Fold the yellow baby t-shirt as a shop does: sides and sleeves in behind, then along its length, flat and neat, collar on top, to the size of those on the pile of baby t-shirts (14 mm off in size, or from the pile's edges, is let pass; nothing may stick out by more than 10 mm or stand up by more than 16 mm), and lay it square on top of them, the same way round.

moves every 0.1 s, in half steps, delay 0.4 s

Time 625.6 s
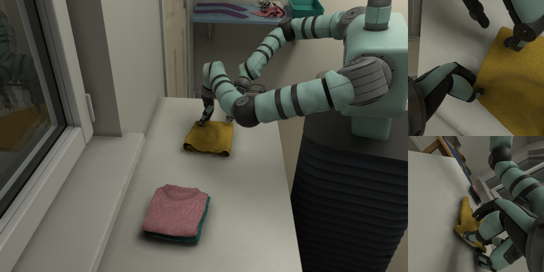C535 R526672524465588469477459412038t513514605i518564605m503565605e588620613 L498681525459572444482433428005t513468603i517450604m504450604e532630465

L503492497i500511496m500505498
L503486497502500499500
L501480497
L503478497502500499500t501486494
L503476497504500500500
L503476497
L501480497502500499500
L501484497
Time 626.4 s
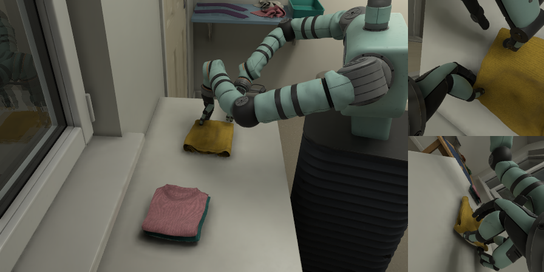C535 R525672524465588469477459412038t513514605i518564605m503565605e588620613 L498678524459573445481434427005t514468603i518450605m504451604e531629464

hold
Li499512496
L502496499
hold
Lt501485494
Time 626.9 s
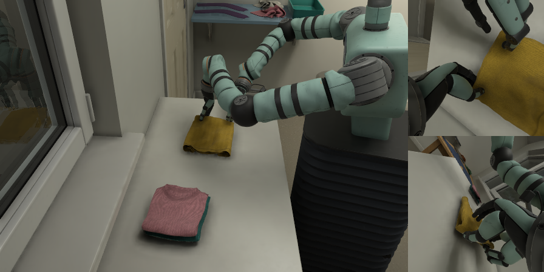C535 R525672524465588469477459412038t513514605i518564605m503565605e588620613 L498674524459574446481435426005t514467603i518450605m504451604e530627462

Rt500498500i500502500m500502500 Lm500505498
R499506498494500502500t500497500i500503500
R495514498486498504500t500498500i500501500
R492516497483498505500t500496500i500504500m500504500 Li499512495
R493514494481500506500t500498500i500501500m500502500
R493512494483500505500t500496500i500504500m500504500
R494510496483500505500t500499500i500501500m500501500
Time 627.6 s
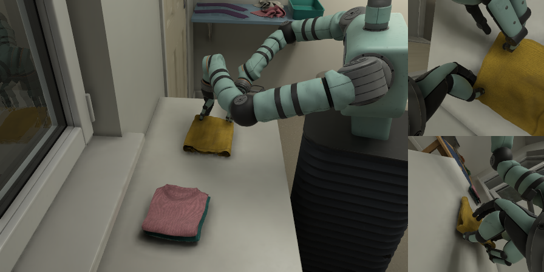C535 R525674524465586464478455413042t513512605i518567605m503566605e591627612 L498674524459574446481435426005t514468603i518450605m504451604e530627462

R496506495485502505500
R498504496486502504500t500503500i500498500m500497500
R500502496488500503500t500504500m500499500
R500502496491500504500t500509499i500495499m500497499
R499500494493502503500t500503500i500496500m500496500
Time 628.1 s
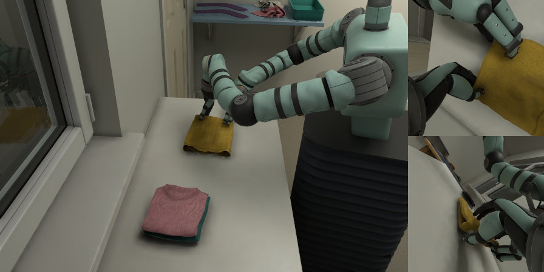C535 R522678523461578450480440422048t513509605i518570606m503570605e600646605 L498674524459574446481435426005t514468603i517450605m504451604e530627462

R501500493494500502500t500503500i500497500m500497500
R501500493t500500501m500499500
R499500494t500504500i500495500m500495500
R500500496
R502498495t500505500i500495500m500495500
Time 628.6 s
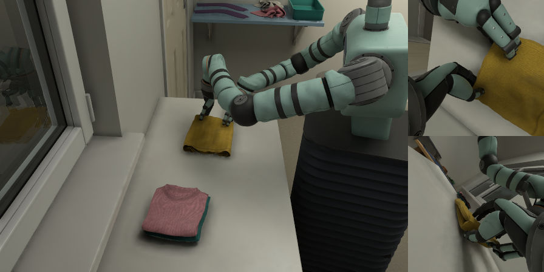C535 R522679521459572444482433428037t513515604i518565605m503565605e604652600 L498674524459574446481435426005t514468603i517450605m504451604e530627462

R502496495t500504500i500496500m500495500
Rt500506499m500498500
R501494497t501513497i500491498m500496499
Rt502519494i499487496m500494498
Rm500494498
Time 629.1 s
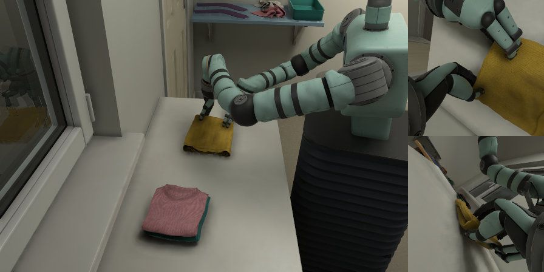C535 R522679520459572444482433428026t513520605i518559605m503559605e603653599 L498674524459574446481435426005t514468603i517451605m504451604e530627462

Rt501511496i500493498m500495499
R501494497i500493498
Rm500497499
R502494499t501509497i499492498m500496499
R502494499i500491497
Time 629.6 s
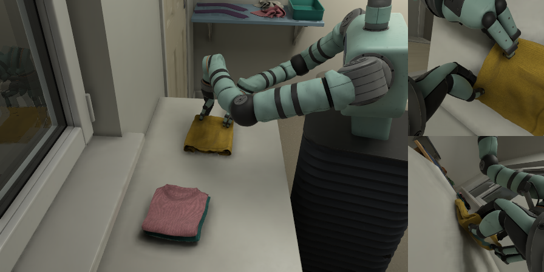C535 R522679520459572444482433428006t514534601i517550603m503553604e603653599 L498674524459574446481435426005t514468603i517451605m504451604e530627462

R502494499t501510496i500491497
R502494499t501511496i500490497m501496499
R502494499
R502494499
Rm500496499
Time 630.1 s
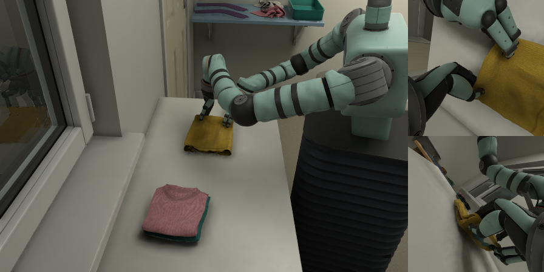C535 R522678520459572444482433428004t514534602i518550604m503551604e603652600 L498674524459574446481435426005t514468603i517451605m504451604e530627462

Rt500512496m500495499
Ri499490496
Ri499489496
Rt501513495m500495498
Ri499488496
hold
Rm500495498
Rt501514495
Rm500495498
R502496499t501514494
Rt501514494i500487495m500494498
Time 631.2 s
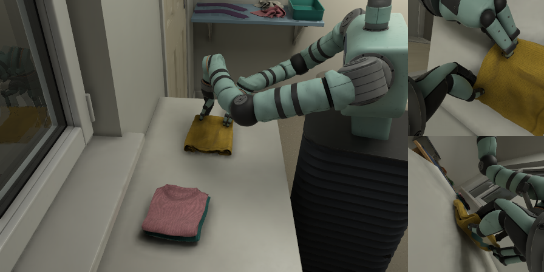C535 R522677520459572444482433428003t514534603i518550605m503550605e603652600 L498674524459574446481435426005t514468603i517451605m504451604e530627462

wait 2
R501488497 L503488497
R500478496t500515494e485482511 L502480495
R499472494502500499500e480476515 L499478494
R499470494503500497500 L498478494
R499470494m501494497 L498476494
R499470494502498499500 L499472494
R499470492504498498500 L499472494
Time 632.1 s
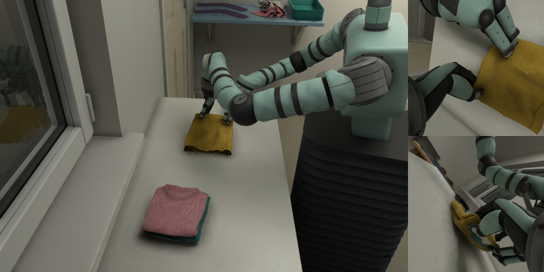C535 R521674519459572444482434427003t514533603i518549605m503549605e601649602 L498671523459574446481435426005t514468603i517451605m504451604e529626461

R499468492504498498500 L499472494
R499464492504498498500 L499470492504498498500
R499462492506498498500 L497468493
R498462490507498497500 L499466492506500499500
R498462490507498497500 L498464490508498499500
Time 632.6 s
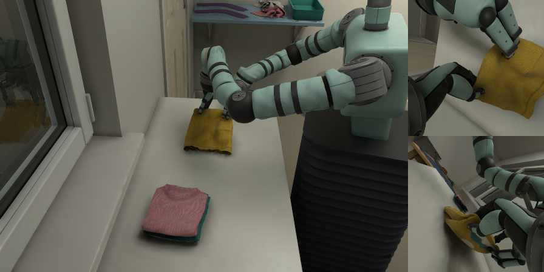C535 R520666518461574446481436426003t514533603i518549605m503549605e595641606 L497665522459574446481436426005t514468603i517451605m504451604e528623460

R497460488508498499500 L498464490510498498500
R498460490510498498500e466436506 L497464493510498498500
R499462492511498495500e467430504 L497466493512498497500
R499464492511498495500 L499466492514500496500
R498464490515498495500 L499466492515500495500
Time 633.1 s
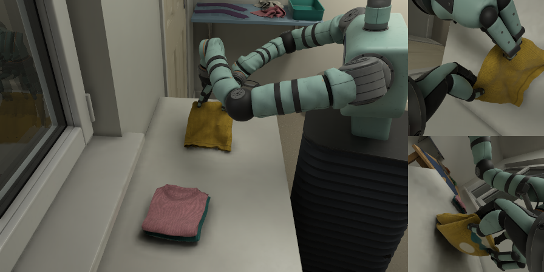C535 R519657516464579450481441421003t514533603i518549605m504549605e588628609 L496656521461578451481441421005t514468603i517451605m504451604e526619456

R498464490520498496500 L499468492518498496500
R499464492522498495500 L498468490523498497500
R500466491524498494500 L498468490524500496500
R500468491527498493500 L497468493526500495500
R499468492527498493500 L497470493526500495500e507520475
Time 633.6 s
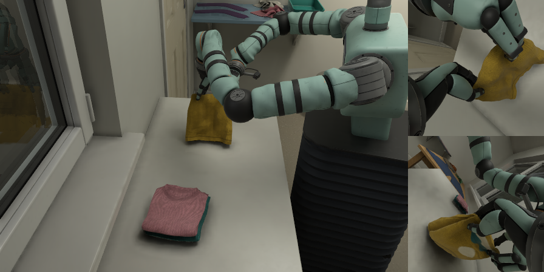C535 R518648514468586460480453414003t515533603i518549605m504549605e579606608 L495648519464585462480453414005t513468603i517450605m504451604e525617450

R499470492527498493500e481428462 L499472492526500495500
R499470494527500493500e485432461 L499472492528498494500
R499472494528500494500 L499474494526498495500
R499474494526498495500 L499476494526500495500
R500476496525498493500 L500476496527500497500
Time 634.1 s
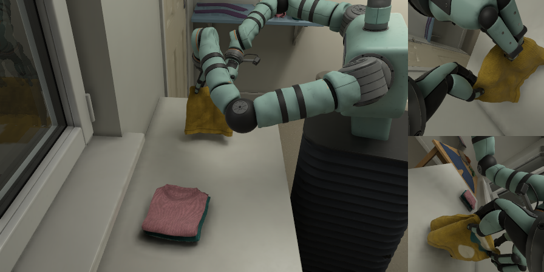C535 R517641513475595482480476405003t515533604i518549605m504549605e572584600 L494641518469594484479476405004t513467603i517450605m504451604e526621442

R500476496525500493500 L498478496525500498500
R500476496526500495500 L498480494524498496500
R500478496526500495500 L500480496526498495500
R500480496525500493500 L500480496526500495500
R500480496525500493500 L500480496526500495500
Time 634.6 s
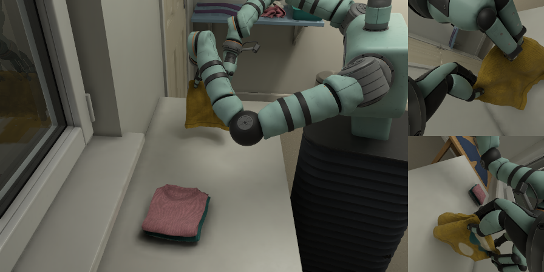C535 R517634512481598506480502402003t515533604i518549605m504549605e570571589 L493635517472596507479502402004t513467603i517450605m504451604e529626435

R500480496528498494500 L500482496526498495500
R500482496528498494500 L501484497529498496500e518536501
R501484497526500495500 L501484497529500496500e519538505
R501486497524500496500 L501486497526500495500
R502490499516500497500 L500490500516500497500
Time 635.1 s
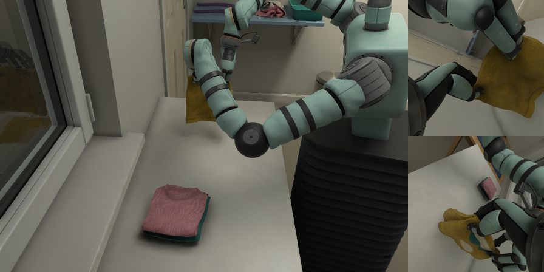C535 R516629512486594530481527406003t514533604i518548605m504549604e568563577 L493630516477592531481527405004t513467603i517450605m504451604e532632432

R503494501 L503496501
hold
hold
hold
hold
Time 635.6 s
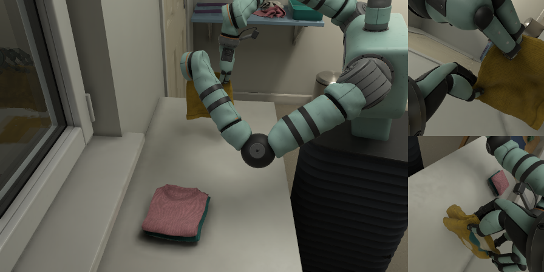C535 R516627511490588546483544412003t514532604i518548605m504548604e567560567 L492627516480586547482544412004t513467603i517450605m504451604e536639432

R503498501 L503496503
R503498503
hold
hold
hold
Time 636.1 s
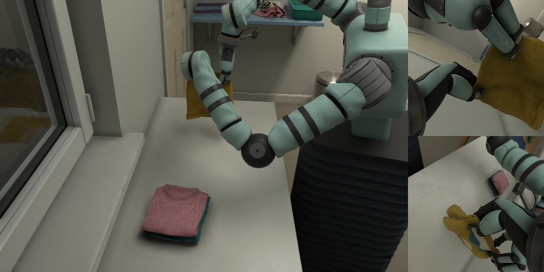C535 R516627512489588546483544412003t514532604i518548605m504548604e567560567 L492627516480586547482544412004t513467603i517450605m504451604e536639432

hold
hold
hold
hold
hold
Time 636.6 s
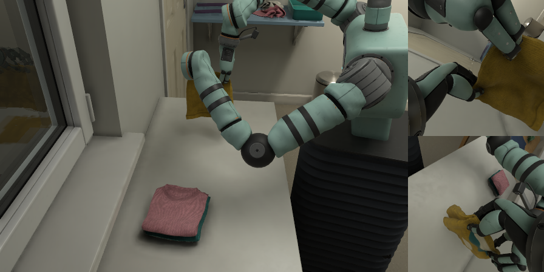C535 R516627512489588546483544412003t514532604i518548605m504548604e567560567 L492627516480586547482544412004t513467603i517450605m504451604e536639432

hold
hold
hold
R502498506 L505496507 B500500501
R503498512500502500500 L504496514500502500500 B499501504
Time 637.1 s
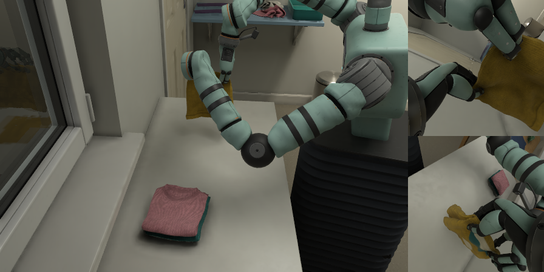C535 R516627512489588546483544412003t514532604i518548605m504548604e567560567 L492627517480586547482544412004t513467603i517450605m504451604e536639432

R504496520500504500500 L503496523 B498503507
R505496526500504500500e505492511 L506498528500504500500 B498504510
R504496531500506500500e506494519 L506498534500506500500 B498504513
R504496535500506500500 L504496542501506502500 B497505515
R503498544500506500500 L505496550501506502500 B496506517
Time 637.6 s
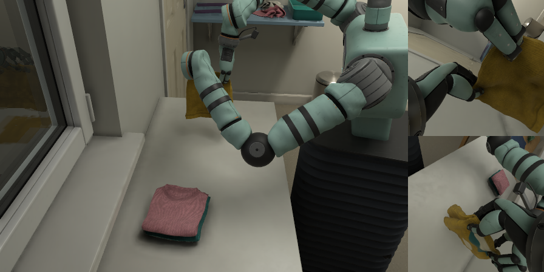C535 R516627512490588546483544412003t514532604i518548605m504548604e567560568 L492627517480586547483544412004t513467603i517450605m504451604e536639432

R504498550502508499500 L506496554500508500500 B496507519
R506496551502510499500 L506496557500508500500 B495507521
R505496551500510500500 L508496559500508500500 B495508522
R505496553500508500500 L508496561500508500500 B495508523
R505498555500508500500e513496536 L507496561501508502500 B495508522
